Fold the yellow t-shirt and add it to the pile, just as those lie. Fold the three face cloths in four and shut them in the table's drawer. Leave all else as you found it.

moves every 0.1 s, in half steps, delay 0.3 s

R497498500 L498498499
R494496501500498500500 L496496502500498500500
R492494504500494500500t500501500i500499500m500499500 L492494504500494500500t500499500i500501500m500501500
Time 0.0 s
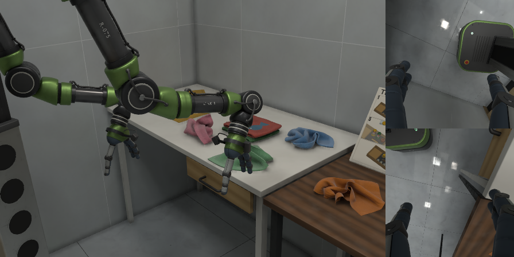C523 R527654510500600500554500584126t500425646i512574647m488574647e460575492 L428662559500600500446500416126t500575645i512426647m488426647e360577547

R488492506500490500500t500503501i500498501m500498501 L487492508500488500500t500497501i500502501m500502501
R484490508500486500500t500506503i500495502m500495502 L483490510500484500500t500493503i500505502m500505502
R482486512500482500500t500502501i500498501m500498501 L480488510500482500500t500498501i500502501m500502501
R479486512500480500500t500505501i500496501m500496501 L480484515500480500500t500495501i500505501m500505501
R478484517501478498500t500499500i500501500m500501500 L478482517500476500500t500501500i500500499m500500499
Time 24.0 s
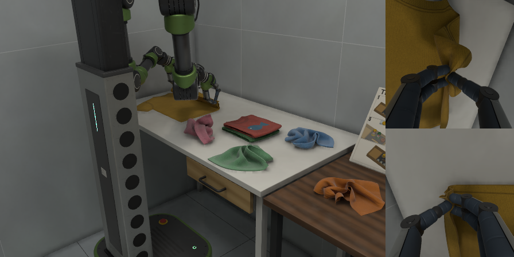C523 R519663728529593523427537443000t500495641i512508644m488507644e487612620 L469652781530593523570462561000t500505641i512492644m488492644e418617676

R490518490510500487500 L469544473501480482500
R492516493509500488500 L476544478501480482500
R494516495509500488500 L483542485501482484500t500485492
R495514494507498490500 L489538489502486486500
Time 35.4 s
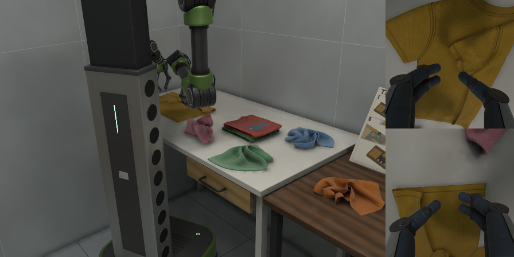C523 R489656703500600500421500439030t500476645i512523647m488523647e502617612 L449650757500600500572500569030t500524646i512477646m488477646e405617668

R521500480500510500500 L539500490500508500500 B502499519
R521500480500510500500 L537500491500508500500 B502499518
R519498479500508500500 L535498492500510500500 B502499517
R517498479500508498500 L533498493500508500500 B502499516
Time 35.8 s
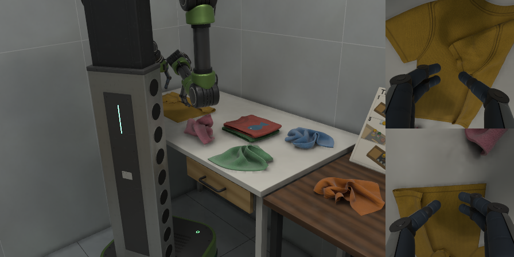C523 R489655703500600500421500439030t500476645i512523647m488523647e505617613 L449650757500600500573500569030t500524646i512477646m488477646e404617669

R516500482500508498500 L531498492502508498500 B502499515
R514500484500508500500 L527498493502506498500 B502499514
R515500486500506500500 L525498493500506500500 B502499513
R513498487500504500500 L523498494500506500500 B502500511
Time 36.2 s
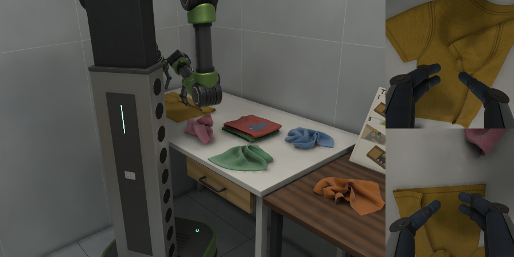C523 R489655702500600500421500439030t500476645i512523647m488523647e508617614 L449650757500600500573501568030t500524646i512477646m488477646e404617669

R511498487500504500500 L520500494500506500500 B502500509
R509498489500504500500 L516500495 B501500508
R507500491500504500500 L514498497500504500500 B501499507
R506500494 L512498497 B501500505
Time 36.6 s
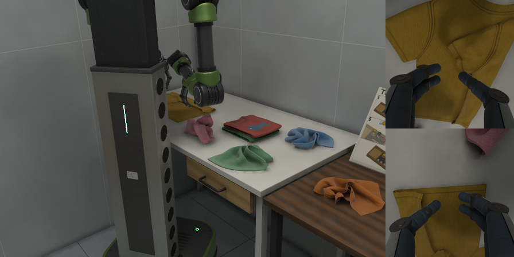C523 R490655702500600500421500439030t500476645i512523647m488523647e510617614 L450650757500600500573500568030t500524646i512477646m488477646e403617669

R504500494 L510498497 B500500504
R504500496500502500500
hold
hold
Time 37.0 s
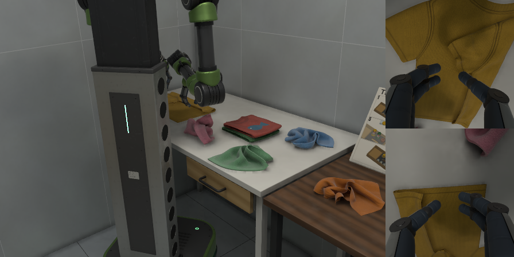C523 R490655702500600500420500439030t500476645i512523647m488523647e511616615 L450650757500600500573500568030t500524646i512477646m488477646e403617669

hold
hold
E490500
E468500
E444500
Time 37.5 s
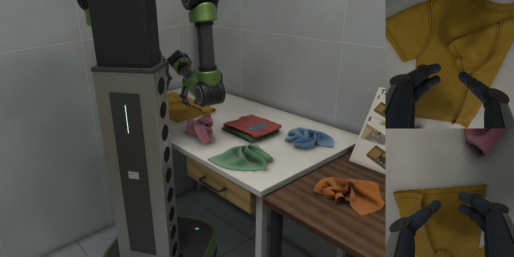C523 R490655702500600500420499440030t500476645i512523647m488523647e511616615 L450650757500600500573500568030t500524646i512477646m488477646e403617669

E433500
E445500
hold
hold
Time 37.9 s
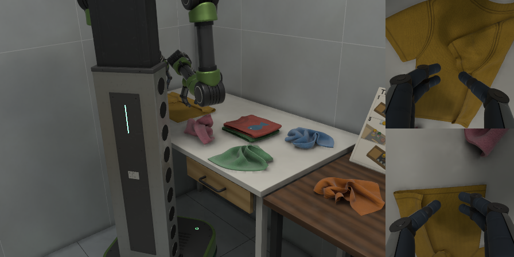C523 R490655702500600500420499440030t500476645i512523647m488523647e511616615 L450650757500600500573500568030t500524646i512477646m488477646e403617669

hold
hold
hold
hold
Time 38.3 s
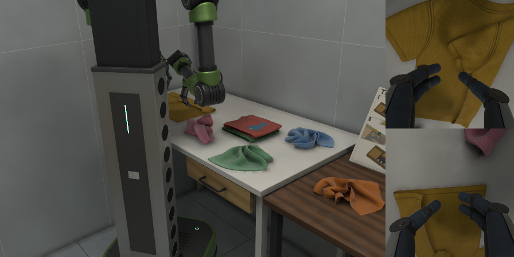C523 R490655702500600500420499440030t500476645i512523647m488523647e511616615 L450650757500600500573500568030t500524646i512477646m488477646e403617669

L497498497
R492500495 L486500490500498500500
R481502490 L470500482500494500500
R469506486 L451504472500490500500
R459510483t500501500i500499500m500499500 L435510465500488500500i500501500m500501500
R456514480500498500500m500499500 L429516460500486500500
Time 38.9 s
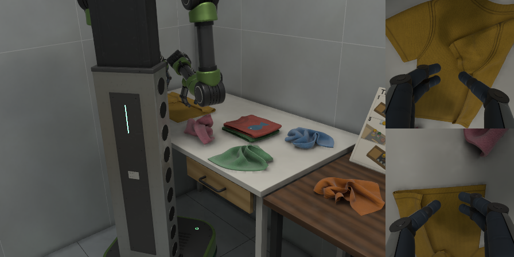C523 R489656702500600500420499440030t500476645i512523647m488523647e511616615 L449650756500600500573500569030t500524646i512477646m488477646e403617668

R456518480m500500499 L429522458500484500500
R461522481m500501500 L434530461500484500500
R466524483m500501500 L439536463501484502500t500499500
R470526483m500500501 L447538467501484502500
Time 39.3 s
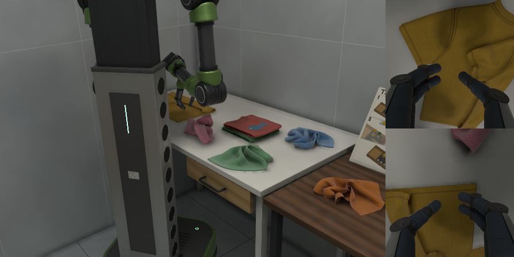C523 R482658699500600500421500439028t500477645i512522647m488522647e512616616 L437652750500600500567500574029t500524646i512477646m488478646e399617659

R475530484 L452540469501484502500
R480532486m500499500 L460546472498486501500
R485534489499498503500 L469548475498486501500
R490530491 L478546481498488501500
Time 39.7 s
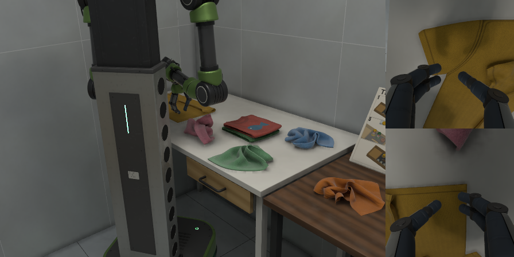C523 R476662696500600500421500439028t500477645i512522647m488523647e513616617 L426659744500600500559500581028t500523646i512477646m488478646e396616648

R495526493499500503500 L486538486499492503500
R498520494 L493528492499496503500
R499518496 L497520497
R499514498 L500516500
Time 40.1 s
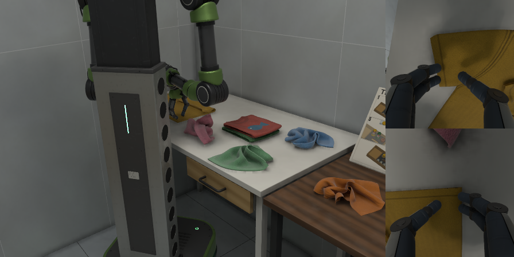C523 R473668694499600499421499439028t500477645i512522647m488522647e513616617 L421668740500600499552501585028t500523646i512477646m488478646e396615641

R500512500 L500512500
hold
Lt500501500
R499504498 Lt500502500
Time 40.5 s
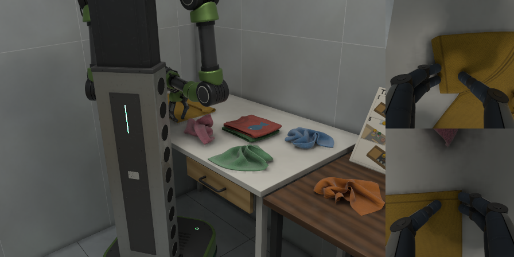C523 R473671694499600499421498439028t500477645i512522647m488522647e514616616 L420671740499600498551502586028t500522645i512477646m488478646e396615640

Rt500499501
Li500501501
Lt500502501
R502504499 L500504500
R503504501 L503504501t500499501i500502500m500502501
R505504502t500505499i500495499m500495499 L503506503t500494498i500506498m500505499
R505504502t500511496i500490497m500490497 L504506505t500487496i500511497m500511497
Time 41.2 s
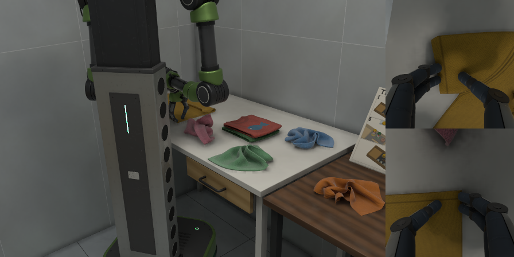C523 R473672694499600500421499439028t500477645i512522647m488522647e514616617 L420672739499600499551502586028t500523645i512478647m488478646e396615641

R505504502t500519493i500484495m500484495 Lt500480491i500517494m500516494
R505504502t500520491i500483494m500483494 L503502503t500482492i500515495m500515495
Rt500515493i500487495m500487495 L503500503t500487494i500512496m500511496
R504500500t500510496i500491497m500491497 L503500503t500493498m500507498
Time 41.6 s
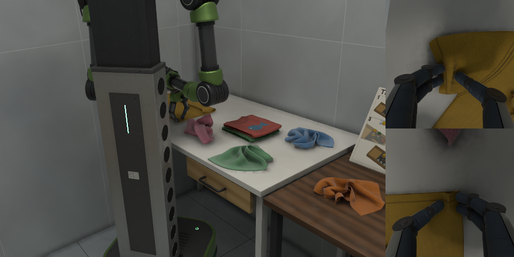C523 R474672694499600499421499439014t500485643i512516645m488516645e514616616 L421672740499600498551502586012t500514643i512486645m488485645e396615641

R505500502t500508497i500492498m500492498 L501500504i500507498m500507498
Rt500510496i500491497m500491497 L501500504t500491497i500508497m500509497
R503500503t500512495i500489496m500490496 L504500505t500490495i500510496m500511496
R505500502m500489496 Lt500489495i500511496
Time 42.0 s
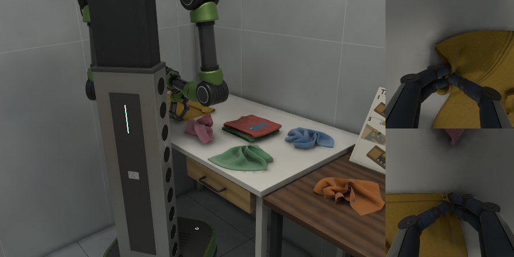C523 R474672695499600499421498439000t500494640i512508643m488508643e513616616 L421672741499600498551502586000t500505639i512493643m488492643e396615642

Rt500513494i500488496 L503500503m500512496
R503500501i500488495m500488495 Lt500488494i500511495
Rt500514493i500487495m500488495 Li500512495m500512495
L500502500t500487494m500512495
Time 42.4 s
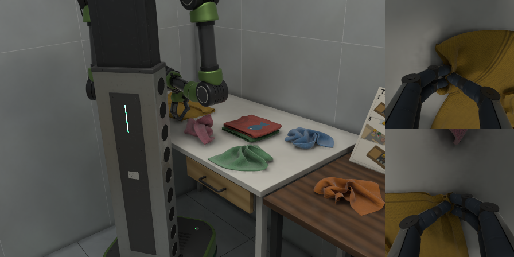C523 R475672696498600499421498439000t500494641i512508644m488507644e513616616 L422672742499600498551502586000t500505640i512494644m488492644e396616643

Rm500487495
Ri500487494m500487494
Lt500487493i500513494m500513494
Rt500515492 Lt500486493
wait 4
Lm500514494
hold
hold
R502498499 L500496500500502500500
R502494499498500501500 L502488499498504501500
R502490499499500503500 L503478501499508503500
R503486501497500503500 L505470502497512503500
R505482502497500503500 L511462507497514503500
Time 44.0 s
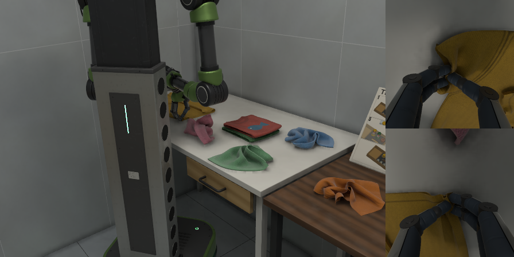C523 R475672696499600499421498439000t500494641i512507644m488507644e513616616 L422672742499600498551502586000t500505641i512494644m488492644e396616644

R506478504497500503500 L516456509497516503500
R508476505498500505500 L523452515497518503500
R511476507498500505500 L527452520495520504500
R516478509498500505500 L533454524495520504500
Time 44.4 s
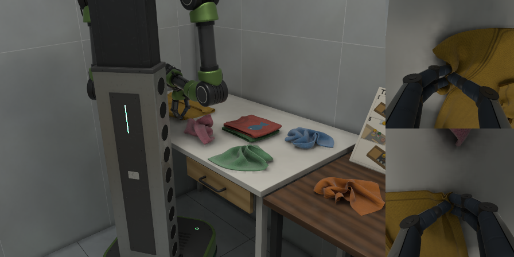C523 R476670696497600497421496439000t500494641i512507644m488507644e513616616 L423667743497600497557504582000t500505641i512494644m488493645e396616646

R517480511495500504500 L538458528495520504500
R518480513495500504500 L542462531495520504500
R520482514497500503500 L547468534494520502500
R520486514498500505500 L548474535494520502500
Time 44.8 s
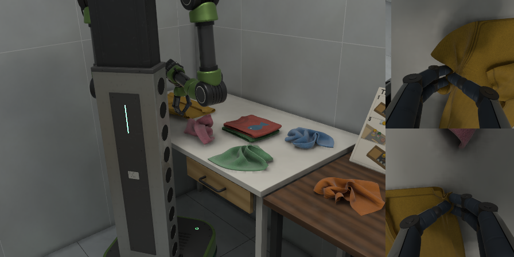C523 R478666698494600495421492439000t500494641i512507644m488507644e512616616 L427659746494600495566508575000t500505641i512494644m488493645e398617654

R522488513498500505500 L549480535494520502500
R522492513498500505500 L550486537494520502500
R522496513497500503500 L552494536494520502500
R522500513495500504500 L550500537494520502500
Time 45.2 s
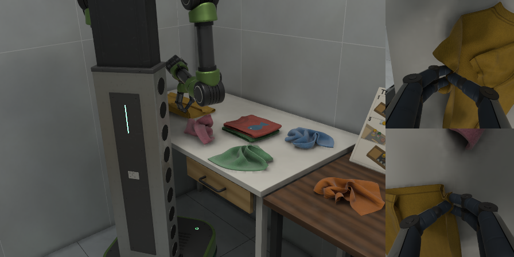C523 R481663700491599493421488439000t500494641i512507644m488507644e510617617 L436653753491599493575512565000t500505641i512494644m488493645e401617666

R520502514496500506500 L549508535494520502500
R518504514498500505500 L544514532494520502500
R518508513498500505500 L541520529494520502500
R516512509497500503500 L538526526494520502500
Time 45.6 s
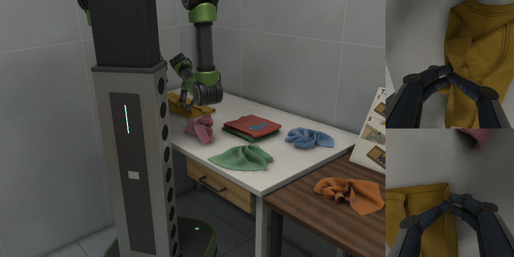C523 R485662703488599490422485440000t500494641i512507644m488507644e508617618 L445652760488599490582515555000t500505641i512494644m488493645e406616678

R514514508497500503500 L533532524494520502500
R511516507497500503500 L526536518494520502500i500513494
R508516505498500505500 L520538514494518502500
R505516502497500503500 L514536510494516500500
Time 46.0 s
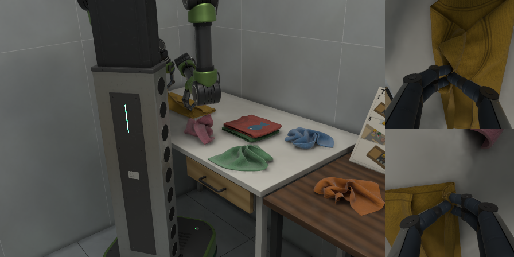C523 R489663705485598488422481440000t500494641i512507644m488507644e507617619 L453655766485598488588519543000t500505641i512494644m488493645e411613687

R504514500497500503500 L510532505496514500500
R503512501 L505526502496512500500
R502510499499500503500 L502520499498508501500
hold
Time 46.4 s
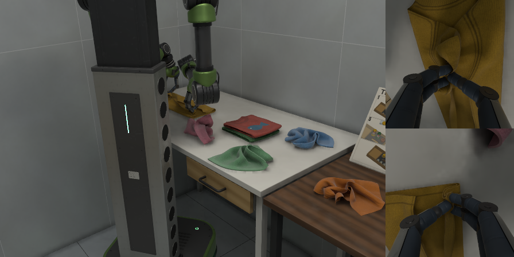C523 R490666707482597486423478440000t500494641i512507644m488507644e506617620 L456661768482597486592522533000t500505641i512494644m488493645e414611693

L499504498
hold
hold
hold
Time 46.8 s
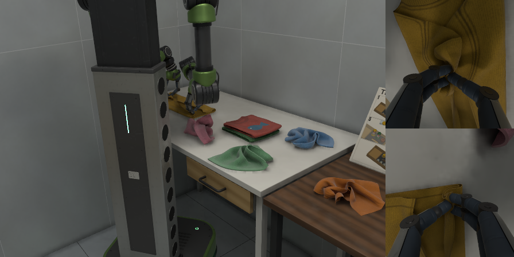C523 R491668707481597485423475441000t500494641i512507644m488507644e506617621 L457666769481597485594523526000t500505641i512494644m488493645e415610695

hold
hold
R497500499 L497498499
hold
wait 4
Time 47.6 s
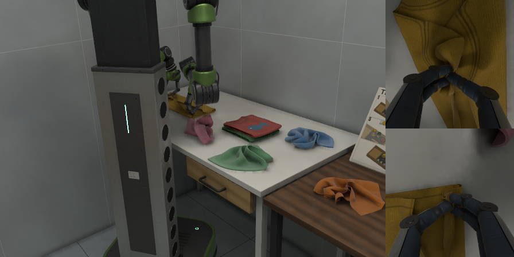C523 R490669707481597485423475441000t500494641i512507644m488507644e506617621 L457667769481597485594523526000t500505641i512494644m488493645e415610694

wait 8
R496498495504500494500 L497498497505500496500
R493496492508500488500 L494498496509498490500
R489496489513500484500 L491496493513498484500
R487496488514500482500 L488496492514498482500
R489498487513500482500 L489496493514498482500
R489498489511500485500t500514493 L490498495511496485500
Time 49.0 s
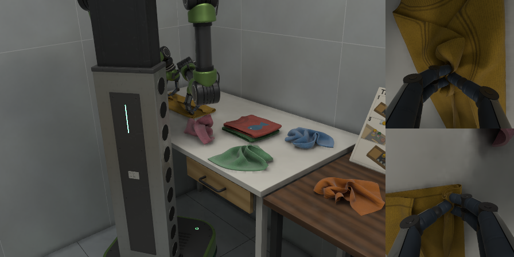C523 R490669707484598487423479440000t500494641i512507644m488507644e507617620 L457667769483598487594520527000t500505641i512494644m488493645e414611693

R495498491510500488500t500509496i500492497m500492497 L495498498510496488500t500492496i500508496m500509496
R498498494509500490500t500497501i500502500m500502500 L496500500509496490500t500503501i500498500m500499500
R501498497507500491500t500488504i500510502m500510502 L497498499507498491500t500513504i500489502m500490502
R501498497507500491500t500488504i500509502m500510502 L497498499505498492500m500491502
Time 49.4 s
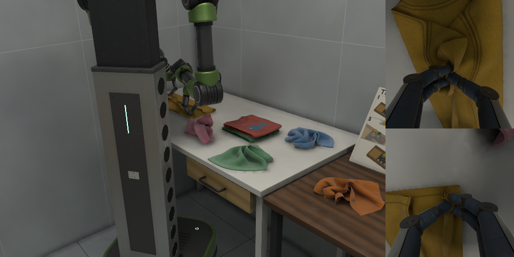C523 R488668705495600496421494439000t500494641i512507644m488507644e509617617 L455666768495600496595506530000t500505641i512494644m488493645e410614686

R501498497505500492500t500486503i500511502m500513502 L497498499505498492500t500515504i500487502m500488502
R501500497506500493500t500494501i500505501m500506501 L497500499507498491500t500506502i500494501m500495501
R501500497506500493500t500494500i500506500m500507500 L497500497507498491500t500507500i500493500m500493500
R500500496507500491500m500503500 L497500497507496491500t500503500i500497500m500496500
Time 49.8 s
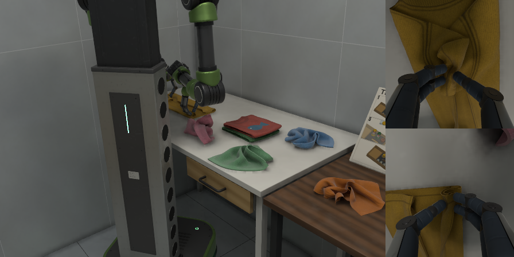C523 R488668704501600501421502439014t500484645i512515646m488515646e510616615 L455666769501600500595499532014t500516645i512485646m488485646e408615682

R500498496507500491500t500495500i500506500m500505500 L497498499506496493500t500505500i500494500m500494500
R501498497507500491500i500504500 L497498499506498493500t500503500i500497500
R501498497505500492500t500495500i500505500m500505500 L497498499505498492500t500505500i500494500m500495500
R501500497506500493500i500504500m500504500 L497500499507498491500
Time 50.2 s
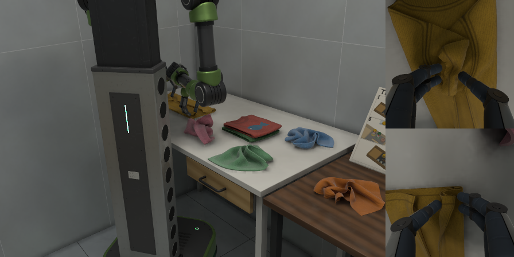C523 R489668704506600505421508439028t500477645i512522647m488522647e511616615 L454666769506600505594492533028t500523646i512478647m488478647e406615679

R504500500504500494500 L503500503
R510500505 L509500507
R516500509 L518500513
R522502513 L523500517
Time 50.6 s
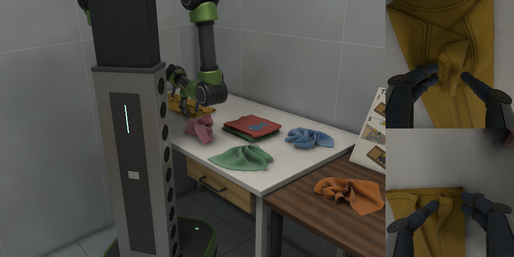C523 R489668704511599509422514439038t500471646i512527647m488527647e512616614 L454666769511599509593486534038t500528646i512473647m488473647e405616676

R528502517 L529500521
R532500522 L534500523
R535500525 L538500528
R538500526 L541498529
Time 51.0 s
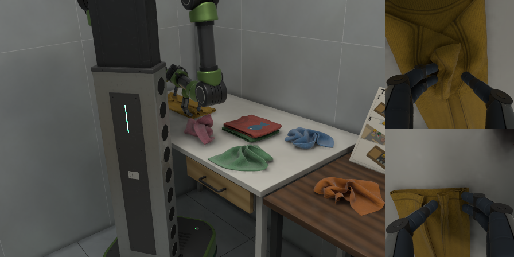C523 R492668706512599509422515439040t500471646i512528647m488528647e512616614 L458666772512599509593486534040t500529646i512472647m488473647e406616678

R534500523 L541498529
R529498519 L538498526
R520492514 L529496521
R514484508 L523490515
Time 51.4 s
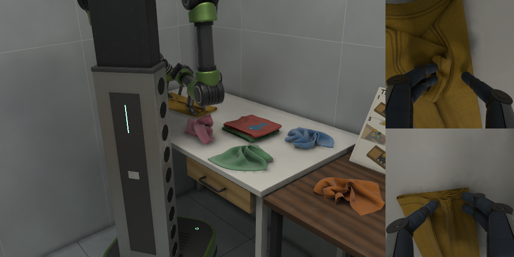C523 R499668711512599509422515439040t500471646i512528647m488528647e510616615 L465667777512599509593486534040t500529646i512472647m488473647e409614685

R508474505 L515480507
R507464502 L512466504
R504458500 L511458500
R504458499 L508456499
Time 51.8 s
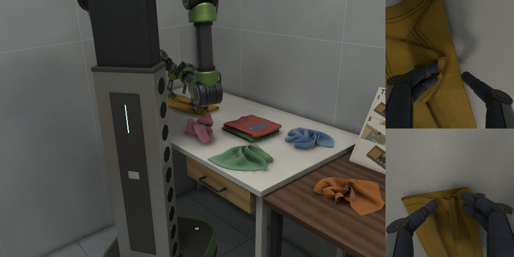C523 R503667714512599509422515439040t500471646i512528647m488528647e509617616 L470666781512599509593486534040t500529646i512472647m488472647e412612690

R502464499 L507460497
R502470499 L505468496
L501480497
R499492498
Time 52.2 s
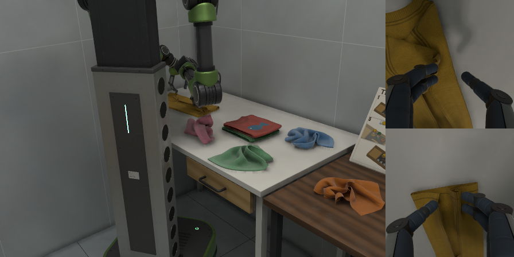C523 R503660714512599509422515439040t500471646i512528647m488528647e508617616 L472659781512599509593486534040t500529646i512472647m488472647e413611691

L499496498
hold
hold
R503500503499500503500 L494498496499504498500
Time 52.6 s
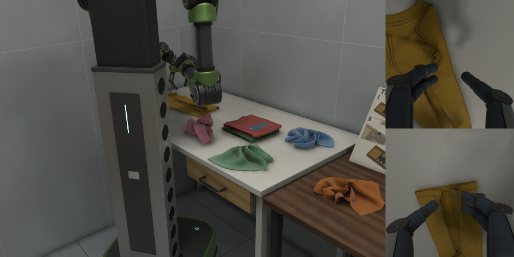C523 R504657714512599509422515439040t500471646i512528647m488528647e508617617 L472656781512599509593486534040t500529646i512472647m488472647e414611692

R507502508497498503500 L488498492499508498500t500501500m500499500
R510506515496496506500 L482500487499514498500
R512508521496496506500 L477502485499518496500i500499500
R513512523495496508500 L475502484499522496500
R510516522493494509500 L475504484498524494500t500501500m500499500
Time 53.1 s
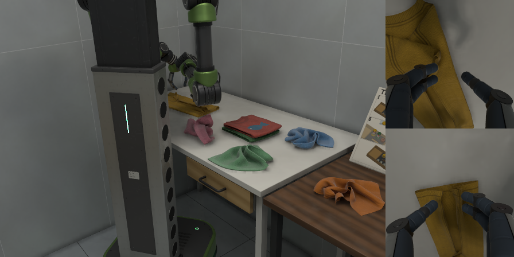C523 R504657715511599508422513439040t500471646i512528647m488528647e508617617 L471655780513599509594485531040t500529646i512472647m488472647e413611691

R509518518493494509500 L477504485498526494500
R508520516493494509500 L479506484498528494500i500499500
R506520511493494509500 L482508487499528496500
R505522507493494509500 L486510490499528496500t500501500m500499500
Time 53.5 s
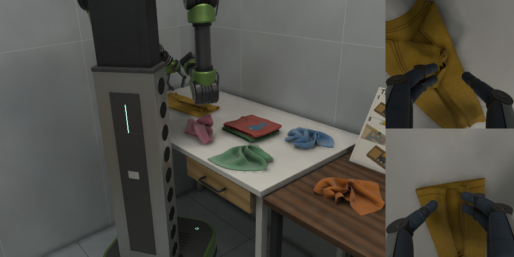C523 R506660719505600504424506436040t500471646i512528647m488528647e506617621 L467656778516598506597483518042t500530646i512471647m488471647e411612691

R501524502 L489510493496526495500
R497528497 L492514495496524495500
R493530492 L496526495499518496500
R489528489500500500500 L500536496
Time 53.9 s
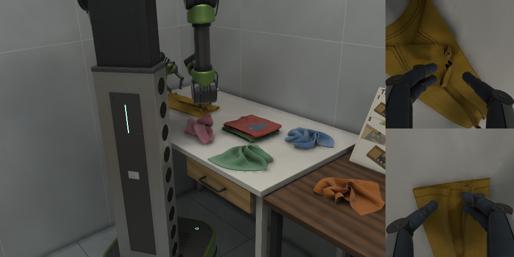C523 R507663721500600500426500433040t500471646i512528647m488528647e505617624 L464658776520598502598480503043t500530646i512470647m488471647e410612692

R490522491 L500540496
R491518493 L502536495
L507524495
L512512498
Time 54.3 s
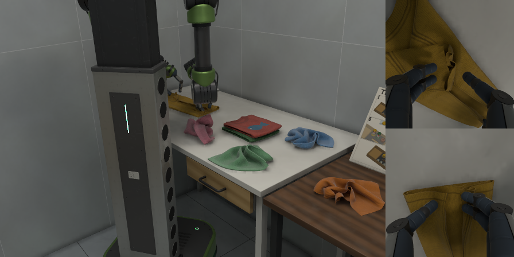C523 R506669720499600499426498433040t500471646i512528647m488528647e505617624 L464663775522598498597478492044t500531646i512470647m488470647e409611694

L518502497
L524500495
L532500494
L538500494
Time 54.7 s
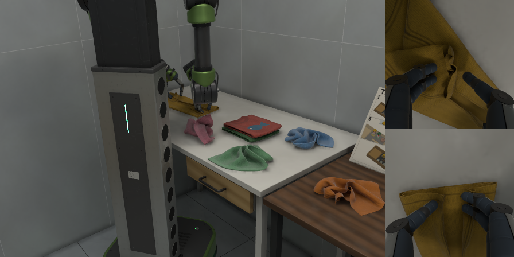C523 R505671720499600499426498433040t500471646i512528647m488528647e505617623 L465667775522598498597478492044t500531646i512470647m488470647e410611695

L543500495
L545500496
L548500497500500500500
L547500495
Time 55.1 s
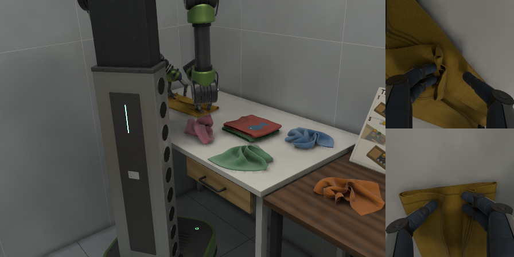C523 R505671720499600499426498433040t500471645i512528647m488528647e505617623 L471668774522598498597478492044t500531646i512470647m488470647e412610695

L543502495
L535498495
L526494495
L517486494
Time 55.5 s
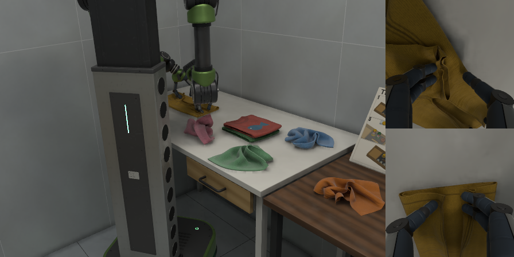C523 R505671720499600499426498433040t500471645i512528647m488528647e505617623 L479668774522598498597478492044t500531646i512470647m488470647e415609697

L511474496
L507462495
L505458496
L503460497
